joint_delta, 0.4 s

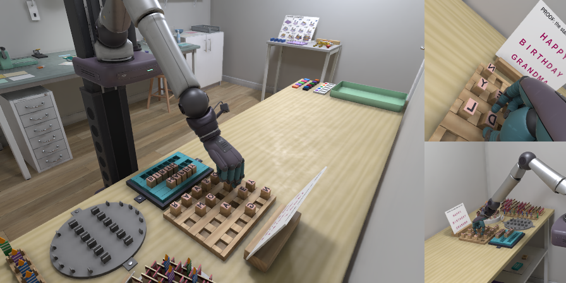R joints 18 64 11 77 9 4 -27, 703 -80 46, 0 0 -100, 100 3 0, 14, tips 15 27 124, 15 67 125, 7 43 73, -10 40 66, -21 40 59. Torso joints 751. Camera 1024 -537 503, -55 66 -51, 76 65 2

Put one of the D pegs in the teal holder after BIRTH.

R502508503497498493498499t500500500i500500500m500500500r500500500l500500500
